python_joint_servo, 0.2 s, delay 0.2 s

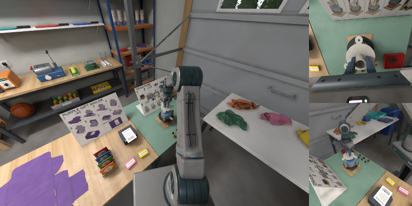R joints 12 41 5 89 -4 50 -34, 622 -84 198, 0 0 -100, 47 -88 0, 29. Torso joints 604. Base. Camera 5 135 822, 72 -13 -68, -18 -98 0
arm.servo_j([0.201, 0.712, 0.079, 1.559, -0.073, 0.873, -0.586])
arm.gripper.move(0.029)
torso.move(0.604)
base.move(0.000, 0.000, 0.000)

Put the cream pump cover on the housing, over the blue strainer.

arm.servo_j([0.201, 0.718, 0.079, 1.563, -0.073, 0.864, -0.585])
arm.gripper.move(0.000)
